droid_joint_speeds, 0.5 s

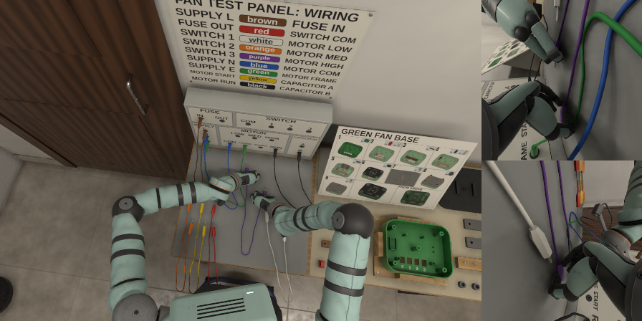R joints 124 33 -142 114 150 45 -94, 531 -51 2, 64 -8 -77, 12 99 -1, 11, tips 14 23 90, 14 55 91, 6 36 63. L joints 78 43 -77 95 46 -42 8, 609 21 2, 63 9 -77, -15 99 0, 10, tips 14 -23 91, 14 -56 92, 5 -37 62. Torso joints 176. Base. Camera 223 -11 1146, 35 5 -93, 14 -99 0

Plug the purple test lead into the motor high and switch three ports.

[0.01, 0.00, 0.00, 0.00, 0.00, -0.01, 0.00, 0.86, 0.000, 0.000, 0.000, 0.000, 0.000, 0.000, 0.000, 0.000, 0.000, 0.01, 0.00, 0.00, 0.00, 0.00, 0.00, 0.00, 0.87, 0.000, 0.000, 0.000, 0.000, 0.002, 0.000, 0.000, 0.000, 0.000, -0.005, 0.000, 0.000, 0.000]
